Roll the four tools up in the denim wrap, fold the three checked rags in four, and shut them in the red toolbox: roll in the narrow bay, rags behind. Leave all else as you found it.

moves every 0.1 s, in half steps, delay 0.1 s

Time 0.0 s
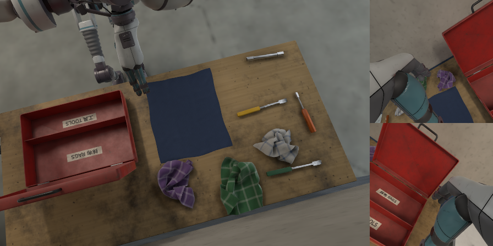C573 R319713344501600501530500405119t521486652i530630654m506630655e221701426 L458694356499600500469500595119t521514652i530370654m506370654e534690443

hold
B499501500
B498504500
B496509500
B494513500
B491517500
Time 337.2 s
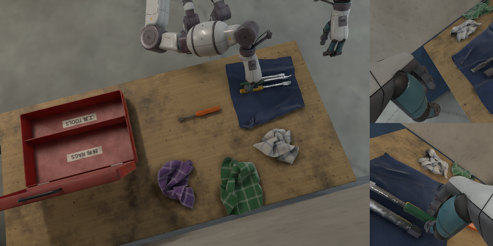C573 R568792391500600500518500402010t521542652i528572654m506573654e459782443 L650772422501600493484508598036t521470653i530414655m506414654e675783542

R497512501e494500501
R497510501
R497510501
R499512502501502498500
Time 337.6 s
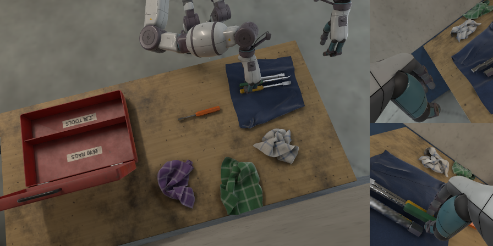C573 R568794391500600500518500402010t521542652i528572654m506573654e458782444 L650772422501600493484508598036t521470653i530414655m506414654e675783542

R499512502
R499508502
R500500500
Rt506528490m500491496
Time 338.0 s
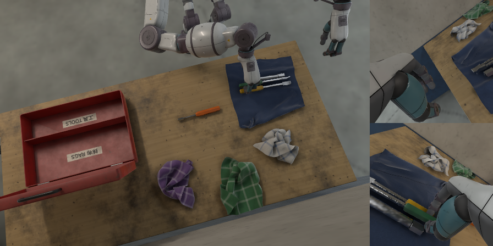C573 R568795391501600500517500402010t521542652i528572654m506573654e458783444 L650771422501600492484508598036t521470653i530414655m506414654e675783542

hold
hold
R500500500
hold
Rt503516495i501489496m500495498
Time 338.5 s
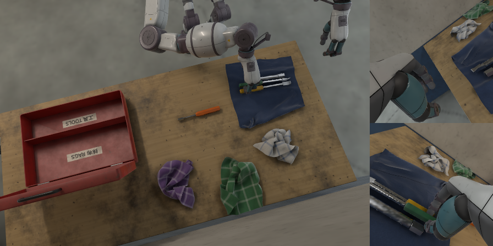C573 R568795391500600500517500402010t521542653i528572654m506572654e458783444 L650772422501600493484508598036t521470653i530414655m506414654e675783542

Rt500501500i500499500m500499500
Rt500499500i500501500m500501500
hold
Rt500500499i500501500m500501500
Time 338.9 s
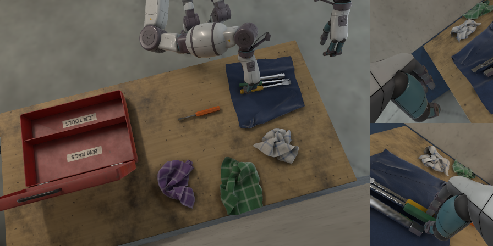C573 R568795391500600500517500402013t521540653i529573655m506573654e458783444 L650772422501600492484508598036t521470653i530414655m506414654e675783542

Ri500501500m500502500
Rt500497500i499505500m500505500
Rt500494500i500509500m500506500
Ri501508500m500505500
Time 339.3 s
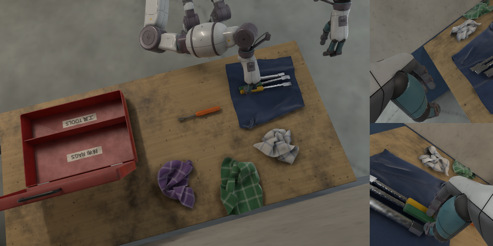C573 R568794391501600500517500402019t521537653i528575655m506577654e458783444 L650772422501600492484508598036t521470653i530414655m506414654e675783542

Rt501498500i501504500
Ri501500500
Rt500501500
hold
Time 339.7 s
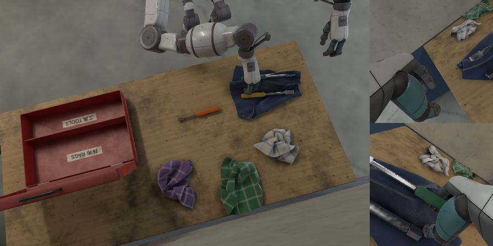C573 R568795391501600500517500402028t521534653i529582655m506582654e458783444 L650772422501600493484508598036t521470653i530414655m506414654e675783542

Rt500501500
hold
hold
hold
R500496500t500496500i500504500m500504500
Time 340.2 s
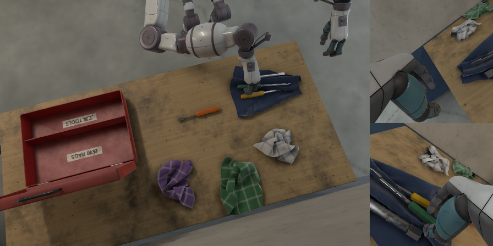C573 R568795391501600500517500402027t521535653i529582655m506582654e458783444 L650772422501600493484508598036t521470653i530414655m506414654e675783542

R500490500t500492500i500507500m500507500
R498478499t500491500i500508500m500508500
R495470497
R484466489500498500500
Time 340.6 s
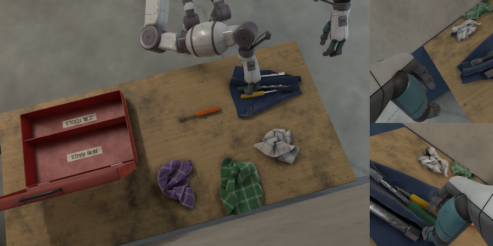C573 R567792391501600500517500402042t521527653i530589655m505589654e458782444 L650772422501600493484508598036t521470653i530414655m506414654e675783542

R469470478
R449476465499496502500
R436482456e450482502
R428486450500496500500e442480503
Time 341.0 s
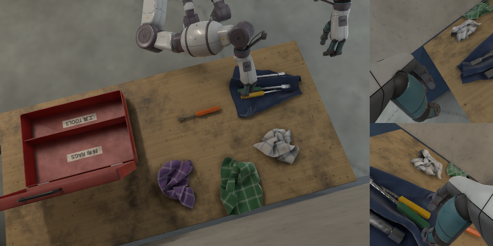C573 R560786386500600500520500402045t521525653i530590655m505590654e455779443 L650772422501600492484508598036t521470653i530414655m506414654e675783542

R424486448500496500500
R423490449500494500500
R423492449
R424498452500496500500
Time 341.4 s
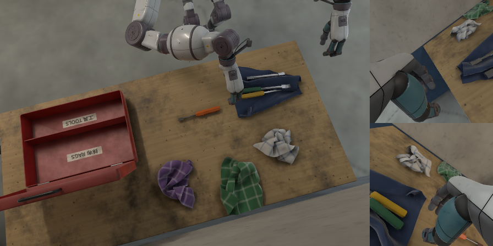C573 R545784375500600500523500403045t521525653i530590655m505590654e443776444 L650772422501600492484508598036t521470653i530414655m506414654e675783542

R426502456500496500500
R425508460500496500500e448490515
R427512462500496500500
R430514464500496500500
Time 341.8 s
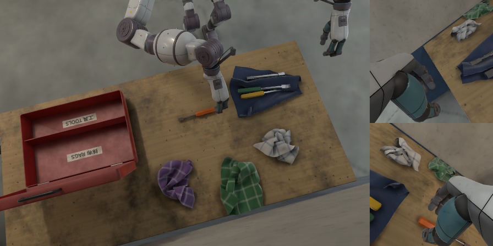C573 R530784366499600500525500403045t521525653i530590655m505590654e433774447 L650772422501600492484508598036t521470653i530414655m506414654e675783542

R435516467
R448522474500498500500
R462528481
R476534489
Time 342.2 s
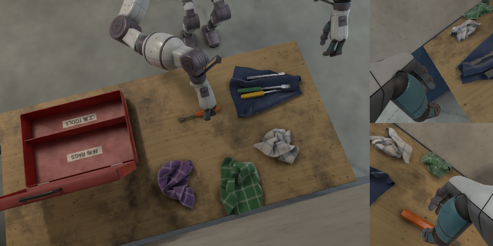C573 R518788360500600500527500404045t521525653i530590655m505590654e425774450 L650772422501600492484508598036t521470653i530414655m506414654e675783542

R486532495
R494524498
R498516499
R500508500
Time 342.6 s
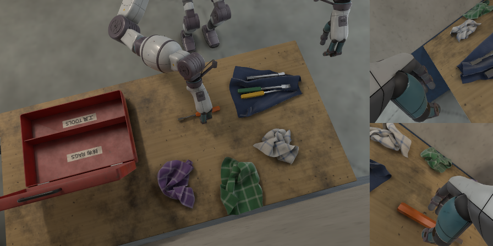C573 R515794358500600500527500404045t521525653i530590655m505590654e422776452 L650772422501600493484508598036t521470653i530414655m506414654e675783542

hold
hold
L495502497497502501500t500502500i500498500m500498500
L488506492493504500500t500505500i500495500m500495500
L479514485486508500500t500508500i500492500m500492500
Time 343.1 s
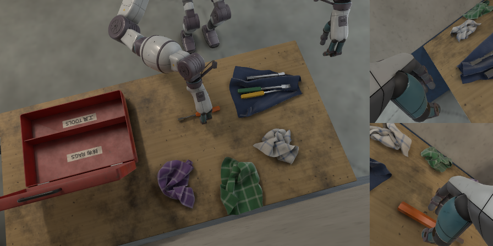C573 R515795359500600500527500404045t521525653i530590655m505590654e422777453 L650772422501600492484508598037t521471653i530414655m506413654e675783542

L470520477480512498500t500510500i500490500m500490500
L462526471474514499500
L457530468471516500500
L455532467470518498500
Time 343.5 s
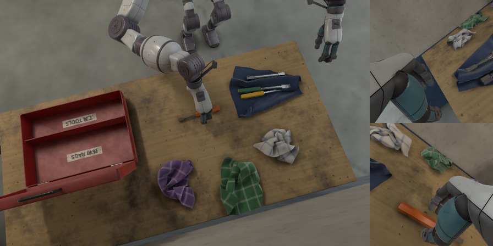C573 R515795359500600500527500404045t521525653i530590655m505590654e422777453 L644775417501598479491521597057t521480653i530403655m506403654e673789545

L455532467470518498500
L457532468471516500500
L461534468476514500500
L469536471484508501500
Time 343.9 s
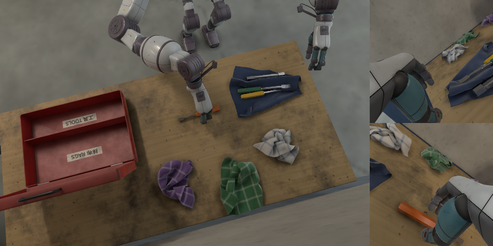C573 R515795359500600500527500404045t521525653i530590655m505590654e422777453 L635781409498592460503540591060t521482653i530402655m506402654e669799549

L475536473493504500500
L479536474
L481536475
L485530475
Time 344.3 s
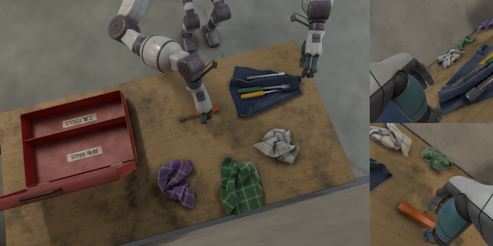C573 R515795359500600500527500404045t521525653i530590655m505590654e422777453 L629788403497588453507547588060t521482653i530402655m506402654e664804548

L488520475
L492510473
L495506472
L498502474
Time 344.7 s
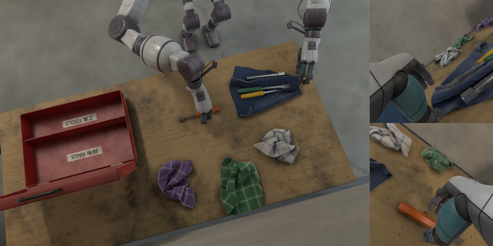C573 R515795359499600500527500404045t521525653i530590655m505590654e422777453 L627793398497589454507546588060t521482653i530402655m506402654e660807544

L498502479
L499500484
L500500490
hold
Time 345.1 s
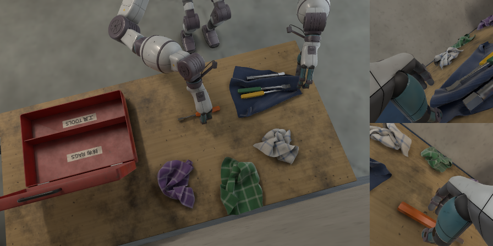C573 R515795359500600500527500404045t521525653i530590655m505590654e422777453 L626794393497589454507547588060t521482653i530402655m506402654e659807540

hold
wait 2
L500504500
L501508498
L499512497
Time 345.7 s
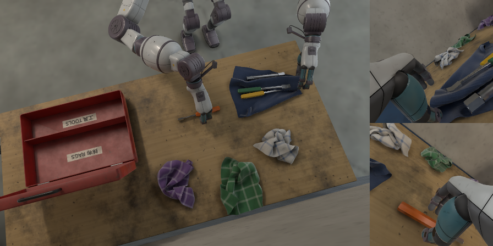C573 R515795359500600500527500404045t521525653i530590655m505590654e422777453 L626794393497588453507547588060t521482653i530402655m506402654e658807540

L499512497
L498512499
L500508500
L500500500t500501500
